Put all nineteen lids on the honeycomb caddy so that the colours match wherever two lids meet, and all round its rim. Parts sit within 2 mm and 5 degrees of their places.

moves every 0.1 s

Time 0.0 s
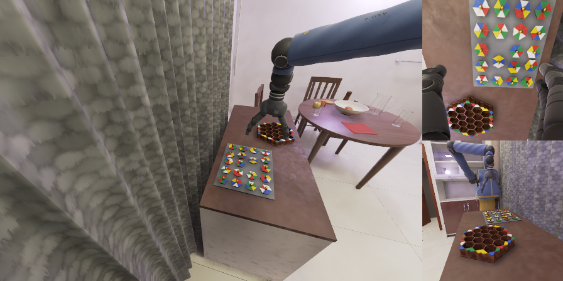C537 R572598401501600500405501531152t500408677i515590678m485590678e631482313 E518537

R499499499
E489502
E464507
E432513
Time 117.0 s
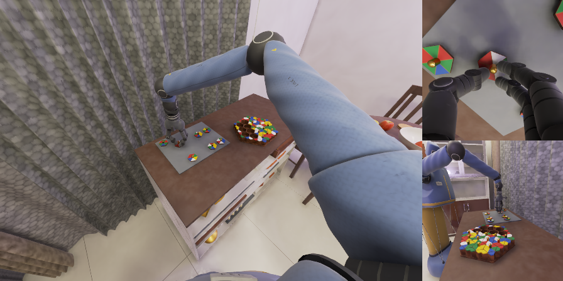C543 R452651417501600500600499496009t500484677i515516678m485515678e546523380 E490542

Rt500500501i500499500m500499500
Rt500504499i500496499m500496499
R500497499t500507497i500495498m500495498
R500487499t500508496i500493497m500494497
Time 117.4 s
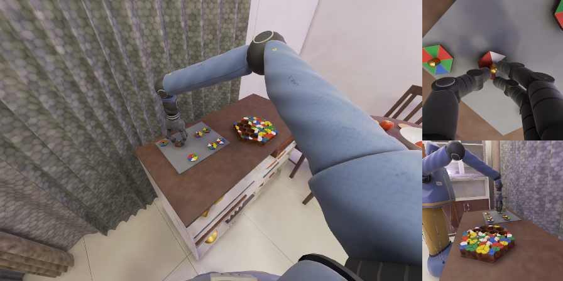C543 R452651417501600500600499496003t500487676i515515678m485510677e546522379 E490542

R503474501500501500500
R514463507500507500500t500506498i500492498m500497499e515481497
R529461513500513500500e525480497
R544473521500519500500e535490499
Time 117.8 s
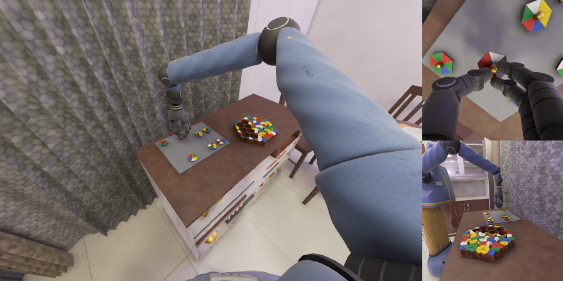C543 R461637421500600500599500484000t500488676i515514679m485507676e553515378 E490542

R554487527500524499500i500492497e538502501
R559497530499526499500e540508501
R559499529499526499500
R559499529500526499500
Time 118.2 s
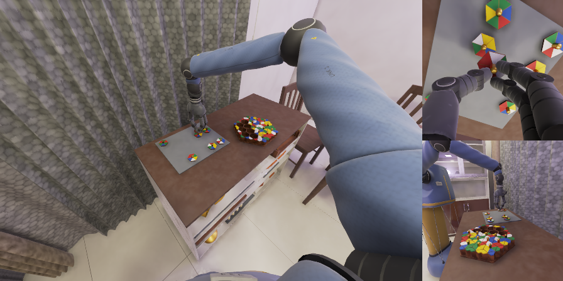C543 R482636432500600499588499453000t500488676i515514678m485507676e571515378 E490542

R559498528500526498500
R560498529500526499500
R559498529500526499500e526501496
R560498529500526499500e520495495
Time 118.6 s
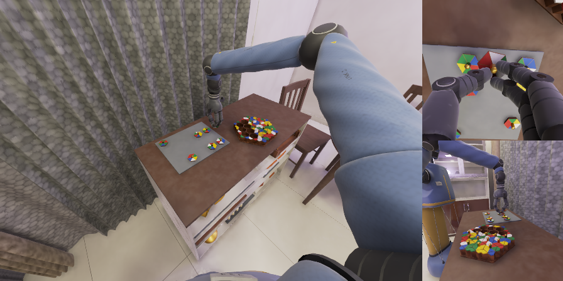C543 R510636446501600498560498420000t500488676i515514678m485507676e585518376 E490542

R558497529500525499500e518499496
R559499529499526499500
R560498529500526499500
R560500529500526499500
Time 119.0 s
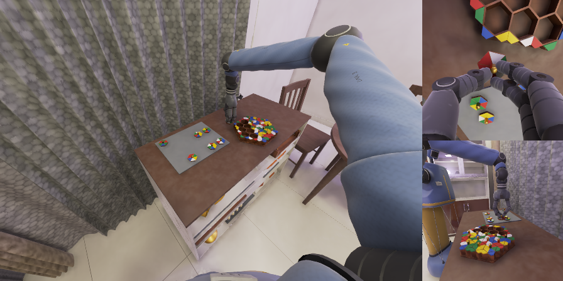C543 R536635459501600497527497404000t500488676i515514678m485507676e595519375 E490542

R559499528500525499500
R554498527499524499500
R548498523500522499500
R536501517500516499500e496511503
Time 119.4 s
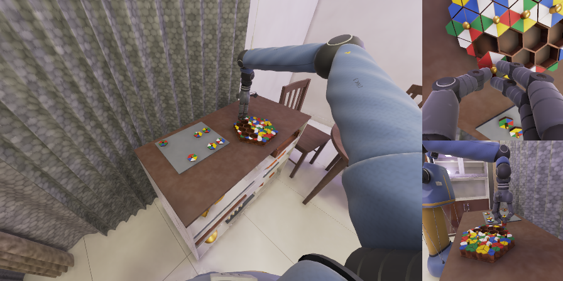C543 R558636470499600495493495400000t500488676i515514678m485507676e599524374 E490542

R526503511500510499500
R511504505
R503505501501501499500
R499503499
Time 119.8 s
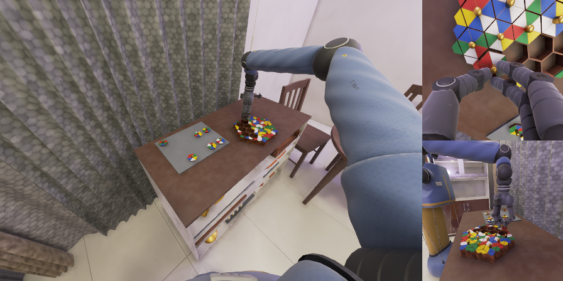C543 R563638473500600495487495401000t500488676i515514678m485507676e599526375 E490542

hold
hold
R498508498501501499500
R498516498502502498500i500491496m500499500
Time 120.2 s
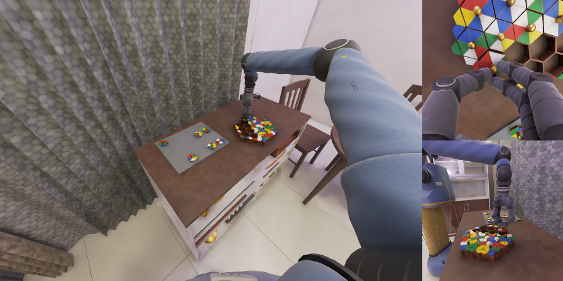C543 R562641473501600496486497401000t500488676i515514678m485507676e599527375 E490542

R498517499
R498510499501501500500t500504498i500493497
R498505498t500501500i500498500m500501500
R498503498t500499500i500501500
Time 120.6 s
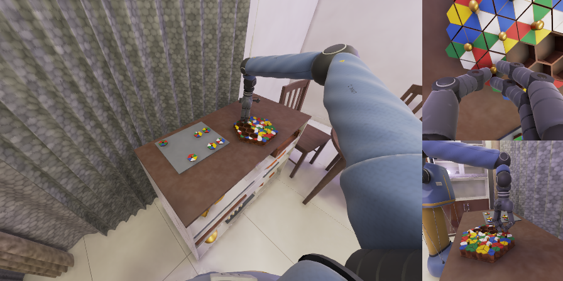C543 R562645473501600497485498401000t500487676i515514678m485506676e600530375 E490542

Rt500498500i500502500m500503500
Rt500497500i500503500m500504500
Rt500495500i500504500m500505500
Rt500494500i500504500m500508501
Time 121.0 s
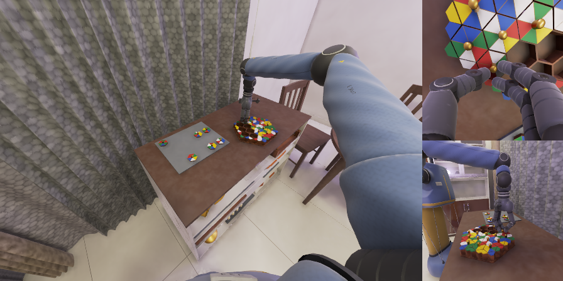C543 R562646473501600498485498401008t500484676i515518679m485510676e600530375 E490542

Rt500493501i500501500m500508502
R499497498
R500488498t500495501
R498479498t500498500
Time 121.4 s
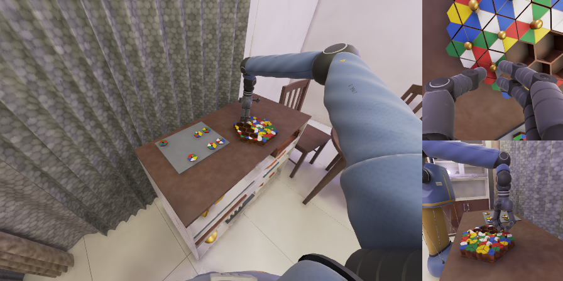C543 R562645473501600498485498401017t500478677i515519679m485517678e600530375 E490542

R487475495t500501500m500501501
R472479491
R454487487t500502500
R441494484e472495507
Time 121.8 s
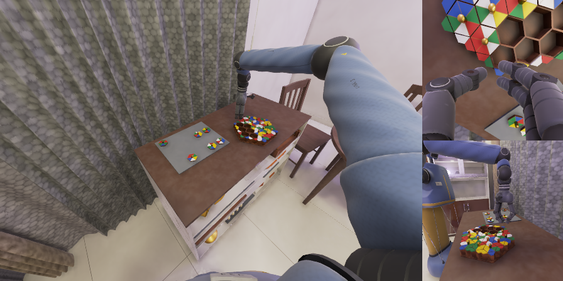C543 R548637469501600498485498401017t500479677i515519679m485518678e597525375 E490542

R436498482500500500500e467490507
R435498482e467492506
R436498481e468499506
R437499481501500501500e469504507
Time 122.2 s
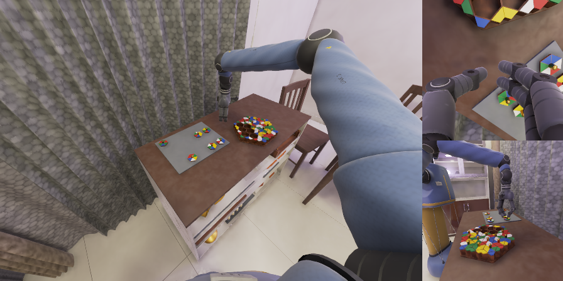C543 R522637462501600499485499401016t500480677i515519679m485518678e585521377 E490542

R436500482e466506507
R438501483e464506506
R446507484e466512506
R458513488501500501500e475515505
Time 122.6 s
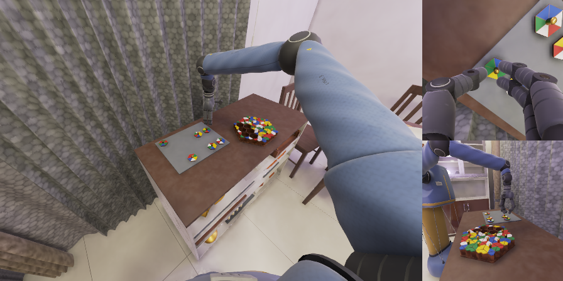C543 R500639456501600499485499401016t500480677i515519679m485518678e572523380 E490542

R475516492
R490514496
R497508498
hold
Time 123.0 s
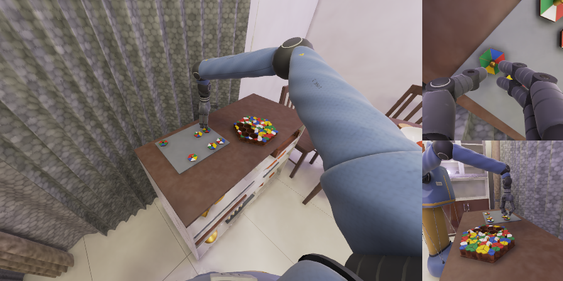C543 R493645454500600500485500401016t500480677i515519679m485518678e568526380 E490542

hold
hold
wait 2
R501499499
hold
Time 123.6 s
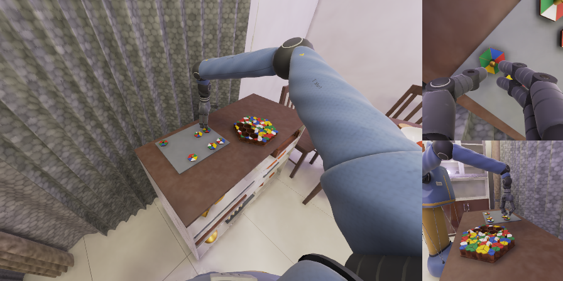C543 R493645454500600500485500401016t500480677i515519679m485518678e569527380 E490542

hold
hold
R500506499t500501500i500498500m500499500
R500513499t500504499i500496499m500496499
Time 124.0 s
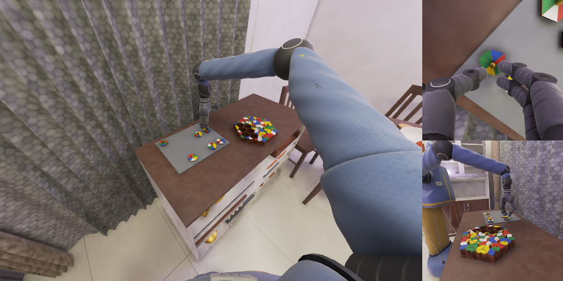C543 R494647455500600500485500401015t500480677i515518679m485518678e569527381 E490542

R500515499t500504500m500496500
R499512499t500502499m500498499
R499506499t500504499i500496499m500496499
Rt500501500i500500501m500499500
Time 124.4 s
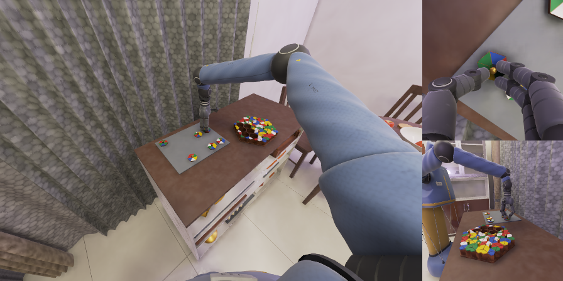C543 R494651455500600500485500401007t500484676i515514678m485514677e568531381 E490542

Rt500503499i500498499m500497499
Rt500505499i500496499m500496499
Rt500506498i500495498m500495498
R500497499
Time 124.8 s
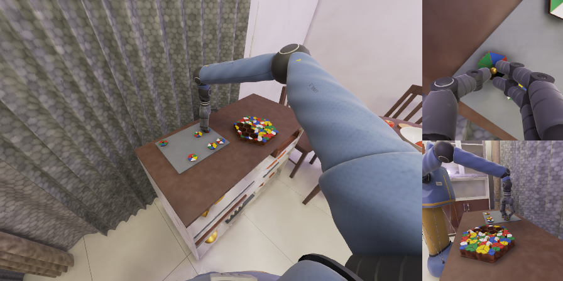C543 R494651455500600500485500401003t500486676i515514678m485510677e568531381 E490542

R500488499t500505498i500494498m500497499
R502478499500502500500
R509467500500511500500
R520463500499521500500e511480496
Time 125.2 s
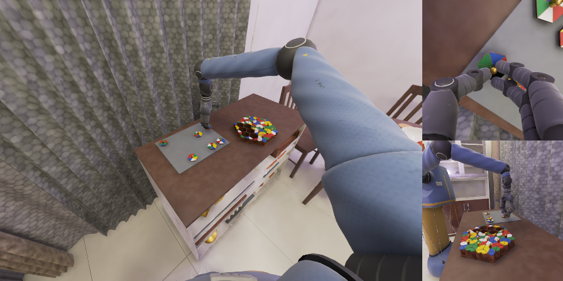C543 R496642455500600500475500403002t500487675i515514678m485508676e571527380 E490542

R534470501499532500500e521480494
R546480503499539500500i500493498e528486494
R553492503499542500500e535497494
R554496504499543500500e537504494
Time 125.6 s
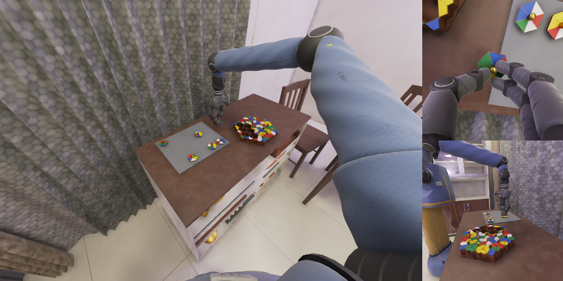C543 R516635457499600500427499432001t500487675i515514678m485508676e584520377 E490542

R554499503499543500500e539510493
R553498503499543500500e535503491
R554498502499542500500e534502490
R553497503499542500500e534507490
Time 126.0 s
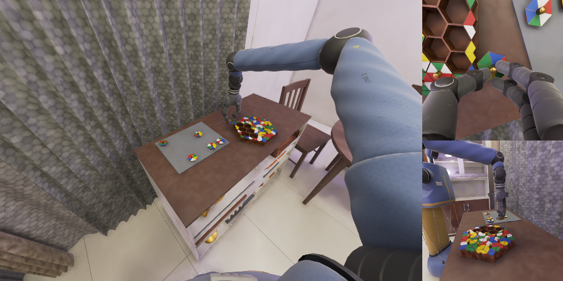C543 R539635458498600500401498487001t500487675i515514678m485508676e601520373 E490542

R554498503499543501500e537513489
R553499503500543501500e533508489
R550499503500540500500e526501489
R543498502500536500500e521503491
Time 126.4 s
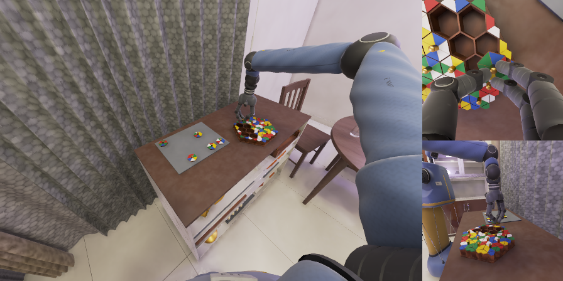C543 R560635460497600501411497545001t500487675i515514678m485508676e616522368 E490542

R532500501500527500500
R522503500500516499500
R511505500500507499500
R502505500
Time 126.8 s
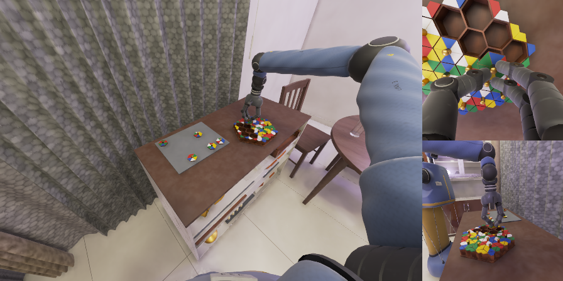C543 R568637461497600501423497563001t500487675i515514678m485508676e621524365 E490542

hold
hold
R499498499
hold
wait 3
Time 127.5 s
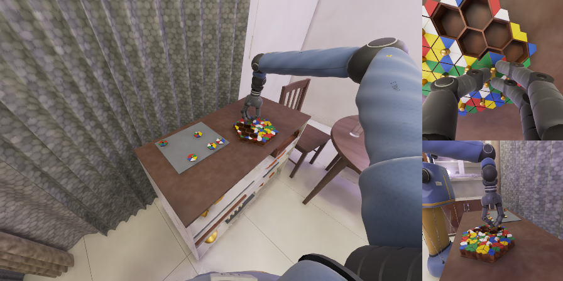C543 R568638461498600502422497563001t500487675i515514678m485508676e621525366 E490542

R498498498
hold
hold
hold
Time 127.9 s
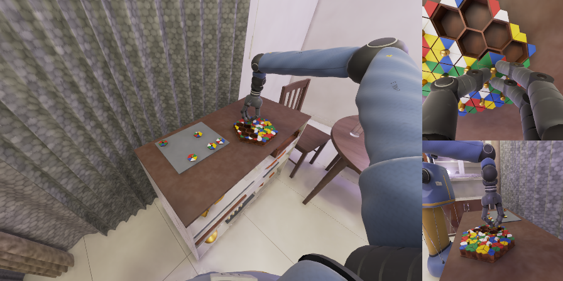C543 R568638461498600502422497563001t500487675i515514678m485508676e621525366 E490542

R499509498500500499500
R499518497499500498500
R499519497
R499511499t500503499i500494498
